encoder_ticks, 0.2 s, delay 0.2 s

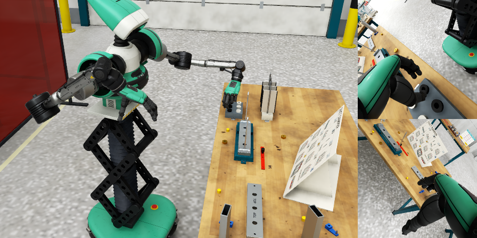R joints 119 106 -81 113 113 -92 -22, 313 -429 382, -2 -1 -100, 82 57 -2, 96, tips 15 -12 123, 21 106 124, 4 106 125, -13 107 122, -28 104 102. L joints 35 54 -23 70 94 -99 -96, 440 388 74, -1 -1 -100, 13 99 -1, 36, tips 15 -21 124, 24 -72 125, 6 -73 125, -10 -40 66, -21 -39 59. Torso joints 346. Base. Camera 883 -1440 1012, -33 81 -49, 93 38 0
3398,3258,1128,3332,3333,1003,1802,96,15,-12,123,21,106,124,4,106,125,-13,107,122,-28,104,102,2446,2657,1781,2845,3117,927,951,36,15,-21,124,24,-72,125,6,-73,125,-10,-40,66,-21,-39,59,346,0,0,2048

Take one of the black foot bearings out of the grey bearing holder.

3398,3257,1128,3332,3333,1004,1802,96,15,-12,123,21,106,124,4,106,125,-13,107,122,-28,104,102,2455,2647,1774,2815,3107,928,930,36,15,-21,124,24,-72,125,6,-72,125,-10,-40,66,-21,-39,59,346,0,0,2048
